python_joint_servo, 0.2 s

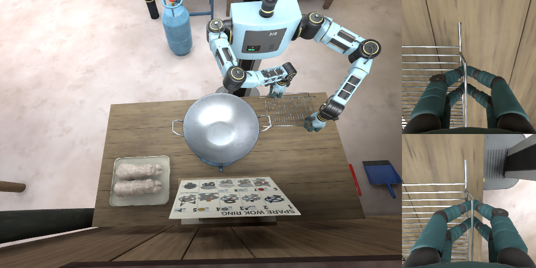R joints 85 -9 -104 100 82 -79 -67, 261 123 802, 0 -1 -100, -100 4 0, 0, tips 18 1 127, 19 8 132, -19 8 132, -19 2 127. L joints 84 58 -100 96 -94 75 37, 487 288 801, 0 -1 -100, 100 -4 0, 0, tips 19 -1 126, 19 -7 132, -19 -7 132, -19 -1 127. Torso joints 633. Base. Camera 887 -295 1831, -35 -4 -93, 3 100 -5
right.servo_j([1.476, -0.164, -1.814, 1.737, 1.439, -1.373, -1.173])
right.gripper.move(0.000)
right.move_thumb(0.018, 0.001, 0.127)
right.move_index(0.019, 0.008, 0.132)
right.move_middle(-0.019, 0.008, 0.132)
right.move_ring(-0.019, 0.002, 0.127)
left.servo_j([1.472, 1.011, -1.744, 1.682, -1.649, 1.311, 0.646])
left.gripper.move(0.000)
left.move_thumb(0.019, -0.001, 0.126)
left.move_index(0.019, -0.007, 0.132)
left.move_middle(-0.019, -0.007, 0.132)
left.move_ring(-0.019, -0.001, 0.127)
torso.move(0.633)
base.move(0.000, 0.000, 0.000)

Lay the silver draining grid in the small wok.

right.servo_j([1.544, -0.166, -1.712, 1.768, 1.520, -1.454, -1.133])
right.move_thumb(0.018, 0.032, 0.099)
right.move_index(0.019, -0.042, 0.072)
right.move_middle(-0.019, -0.040, 0.074)
right.move_ring(-0.019, 0.043, 0.078)
left.servo_j([1.550, 1.035, -1.699, 1.724, -1.598, 1.418, 0.627])
left.move_thumb(0.018, -0.031, 0.099)
left.move_index(0.019, 0.042, 0.072)
left.move_middle(-0.019, 0.042, 0.072)
left.move_ring(-0.019, -0.041, 0.079)
